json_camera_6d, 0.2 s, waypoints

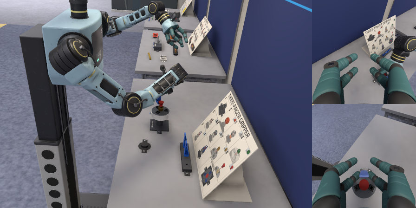R 13 -66 1404, -37 31 87, 87 -20 45, 28, tips 19 -22 131, 19 22 131, -19 14 131, -19 -15 131. L 124 -300 1367, 55 83 -8, -64 36 -68, 28, tips 18 22 131, 19 -22 131, -19 -22 131, -19 22 131. Base. Camera 837, 6 -86 -50
{"right": {"position": [0.013, -0.066, 1.404], "rotation": [-0.312, -0.929, 0.200, 0.873, -0.197, 0.446], "gripper": 0.028, "thumb": [0.019, -0.022, 0.131], "index": [0.019, 0.022, 0.131], "middle": [-0.019, 0.014, 0.131], "ring": [-0.019, -0.015, 0.131]}, "left": {"position": [0.124, -0.300, 1.367], "rotation": [0.538, -0.429, -0.725, -0.637, 0.356, -0.684], "gripper": 0.028, "thumb": [0.018, 0.022, 0.131], "index": [0.019, -0.022, 0.131], "middle": [-0.019, -0.022, 0.131], "ring": [-0.019, 0.022, 0.131]}, "base": [0.000, 0.000, 0.000]}

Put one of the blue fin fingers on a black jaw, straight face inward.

{"right": {"position": [0.013, -0.061, 1.407], "rotation": [-0.312, -0.928, 0.203, 0.875, -0.198, 0.442], "gripper": 0.028, "thumb": [0.019, -0.022, 0.131], "index": [0.019, 0.022, 0.130], "middle": [-0.019, 0.001, 0.126], "ring": [-0.019, -0.001, 0.125]}, "left": {"position": [0.124, -0.300, 1.367], "rotation": [0.538, -0.429, -0.725, -0.638, 0.356, -0.683], "gripper": 0.027, "thumb": [0.018, 0.022, 0.131], "index": [0.019, -0.022, 0.131], "middle": [-0.019, -0.022, 0.131], "ring": [-0.019, 0.022, 0.131]}, "base": [0.000, 0.000, 0.000]}
